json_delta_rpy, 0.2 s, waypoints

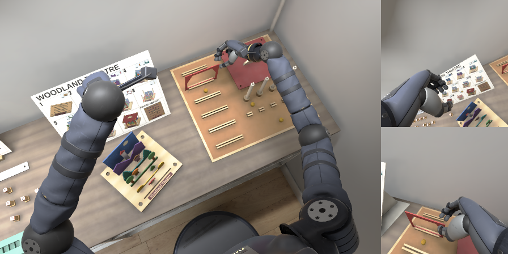R 676 -400 167, 16 50 -85, 97 -22 6, 17, tips 14 31 125, 24 62 125, 6 63 126, -10 40 66, -21 39 60. L 610 25 446, 0 0 -100, -100 0 0, 30, tips 15 -24 124, 21 -69 126, 4 -69 125, -12 -70 122, -27 -72 109. Base. Camera 249 27 1083, 28 -19 -94, -56 -83 0

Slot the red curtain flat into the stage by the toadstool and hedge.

{"right": {"position": {"x": 7.2, "y": -14.5, "z": -11.4}, "rotation": {"roll": -1.2, "pitch": -0.4, "yaw": -1.1}, "thumb": {"thumb_x": 0.1, "thumb_y": -0.1, "thumb_z": 0.0}, "index": {"index_x": 0.0, "index_y": 0.1, "index_z": 0.0}, "middle": {"middle_x": 0.0, "middle_y": 0.1, "middle_z": 0.0}, "ring": {"ring_x": -0.1, "ring_y": 0.6, "ring_z": -0.6}, "little": {"little_x": -0.2, "little_y": 0.4, "little_z": -0.4}}, "left": {"position": {"x": -0.3, "y": 0.1, "z": 0.2}, "grip": 0.30, "thumb": {"thumb_x": 0.1, "thumb_y": 0.0, "thumb_z": 0.0}, "index": {"index_x": 0.0, "index_y": -0.2, "index_z": 0.0}, "middle": {"middle_x": 0.0, "middle_y": 0.1, "middle_z": 0.0}, "ring": {"ring_x": 0.0, "ring_y": 0.1, "ring_z": 0.0}, "little": {"little_x": 0.1, "little_y": 0.2, "little_z": 0.0}}}
